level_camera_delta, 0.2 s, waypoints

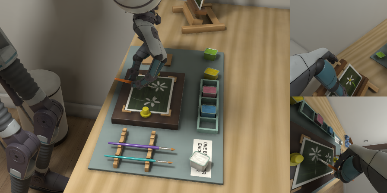R -32 685 925, -50 76 -41, 63 0 -78, 4, tips 22 44 153, 34 68 154, 9 69 154. L 233 559 1443, 0 100 0, -96 0 29, 119, tips 21 13 152, 30 -130 154, 6 -130 154. Camera 781, -1 63 78, 100 1 0

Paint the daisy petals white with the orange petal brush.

R505500502501500501496t502516495i497492497m499491497 L500500500
